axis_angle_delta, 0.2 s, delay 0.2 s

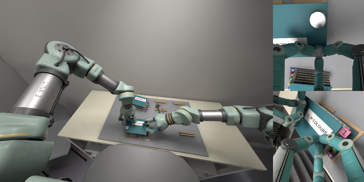R 397 -3 88, 0 77 -64, 0 -64 -77, 5, tips 0 -11 147, 8 5 146, -9 5 146. L 426 110 83, 0 0 -100, -48 88 0, 18, tips 0 17 132, 15 -8 132, -15 -7 132. Base. Camera 109 12 631, 74 11 -67, 15 -99 0

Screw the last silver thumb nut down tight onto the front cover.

right position: 0.0 0.0 -0.2; rotation: -0.79 0.53 -0.31 0.2; gripper: 0.8; thumb: 0.0 0.0 0.0; index: 0.1 0.3 0.1; middle: 0.0 0.4 0.2
left position: 0.0 -0.1 0.0; rotation: 0.06 0.91 -0.40 0.1; gripper: 1.9; thumb: 0.0 0.2 0.0; index: 0.1 -0.1 0.0; middle: -0.1 -0.1 0.0
base: 0.0 0.0 0.0
